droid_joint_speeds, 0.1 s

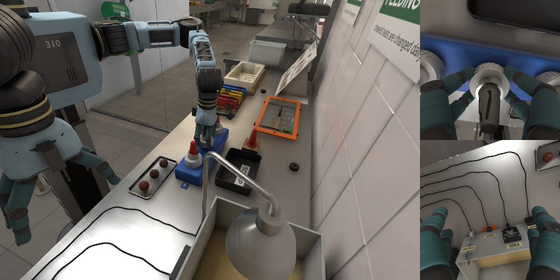R joints 105 34 -91 87 -78 98 144, 508 -141 244, 0 0 -100, 0 100 0, 112, tips 19 -66 131, 19 66 131, -19 66 131, -19 -66 131. L joints 99 66 -111 110 89 -77 158, 442 293 79, 0 0 -100, 42 -91 0, 36, tips 20 25 130, 19 -27 131, -19 -27 131, -19 26 130. Torso joints 731. Camera 797 -175 515, -47 65 -60, 79 61 5

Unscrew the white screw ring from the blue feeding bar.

[0.00, 0.00, 0.00, 0.00, 0.00, 0.00, 0.00, 0.00, 0.000, 0.000, 0.000, 0.000, 0.000, 0.000, 0.000, 0.000, 0.000, 0.000, 0.000, 0.000, -0.01, 0.00, 0.00, -0.01, 0.00, 0.01, 0.00, 0.81, 0.000, 0.000, 0.000, 0.000, 0.000, 0.000, 0.000, 0.000, 0.000, 0.000, 0.000, 0.000, 0.000]
